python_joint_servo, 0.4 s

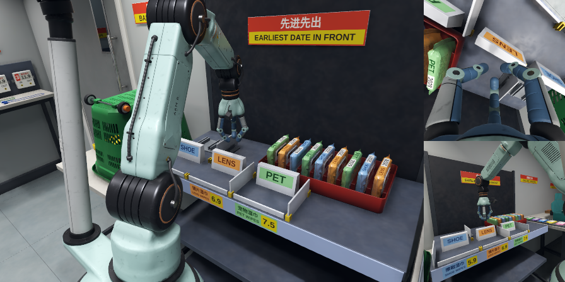R joints -18 13 100 -6 56 -71, 436 135 133, 0 -2 -100, -4 100 -2, 25, tips 0 -21 146, 18 11 146, -18 10 147. Torso joints 173. Base. Camera -287 -429 556, 66 62 -43, 65 -75 -8
arm.servo_j([-0.314, 0.233, 1.748, -0.098, 0.984, -1.244])
arm.gripper.move(0.025)
arm.move_thumb(0.000, -0.021, 0.146)
arm.move_index(0.018, 0.011, 0.146)
arm.move_middle(-0.018, 0.010, 0.147)
torso.move(0.173)
base.move(0.000, 0.000, 0.000)

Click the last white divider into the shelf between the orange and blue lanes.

arm.servo_j([-0.409, 0.475, 1.353, -0.091, 1.133, -1.167])
arm.move_thumb(0.000, -0.021, 0.147)
